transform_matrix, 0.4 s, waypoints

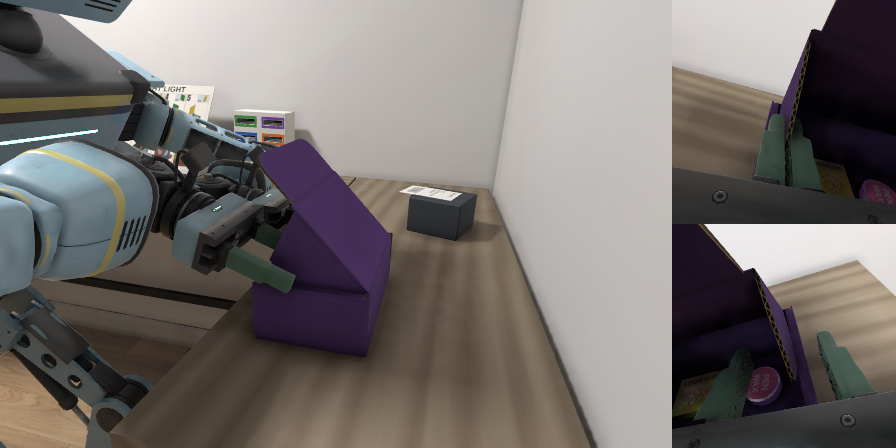R 562 -64 895, 94 -2 -33, -4 -100 -4, 57. L 560 125 892, 100 4 -4, 4 -100 3, 2. Base. Camera 708 -478 1096, -22 92 -32, 97 24 4
right matrix: 0.331 -0.036 0.943 0.562 -0.053 -0.998 -0.019 -0.064 0.942 -0.044 -0.333 0.895; gripper: 0.057
left matrix: 0.043 0.045 0.998 0.560 0.035 -0.998 0.043 0.125 0.998 0.033 -0.045 0.892; gripper: 0.002
base: 0.000 0.000 0.000

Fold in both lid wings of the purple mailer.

right matrix: 0.364 -0.037 0.930 0.542 -0.051 -0.999 -0.020 -0.062 0.930 -0.040 -0.366 0.903
left matrix: 0.046 0.047 0.998 0.560 0.036 -0.998 0.045 0.125 0.998 0.034 -0.047 0.891; gripper: 0.000
